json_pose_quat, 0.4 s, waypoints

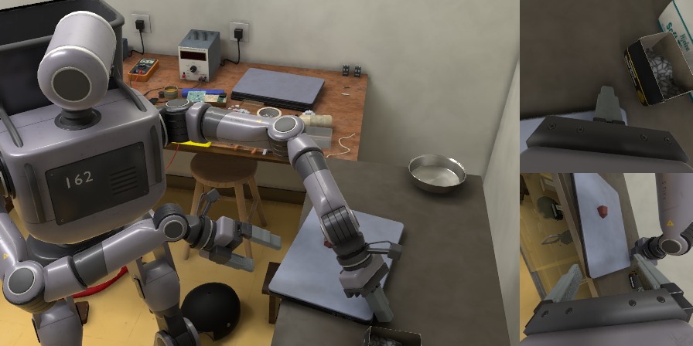R 481 211 91, 35 78 -51, 48 32 82, 94. L 700 364 18, 56 18 -81, 32 -95 0, 0. Camera 1239 -305 943, -68 46 -58, 55 83 1
{"right": {"position": [0.481, 0.211, 0.091], "rotation": [0.028, 0.312, 0.811, 0.493], "gripper": 0.094}, "left": {"position": [0.700, 0.364, 0.018], "rotation": [0.049, -0.939, -0.153, -0.304], "gripper": 0.000}}

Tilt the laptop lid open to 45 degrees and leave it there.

{"right": {"position": [0.488, 0.228, 0.078], "rotation": [0.029, 0.313, 0.811, 0.494]}, "left": {"position": [0.693, 0.360, 0.015], "rotation": [0.048, -0.939, -0.153, -0.305]}}
